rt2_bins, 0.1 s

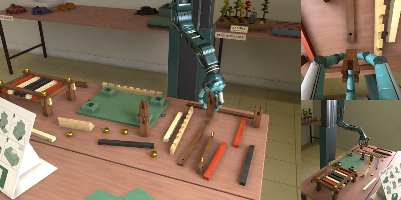R 294 214 808, 0 0 -100, -61 -79 0, 31, tips 0 -25 152, 22 13 151, -19 11 150. Base. Camera 1479 405 1466, -82 -33 -47, -38 93 0

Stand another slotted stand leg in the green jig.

0 133 114 137 128 128 130 227 128 128 128 128 128 128 128 128 128 128 128 128
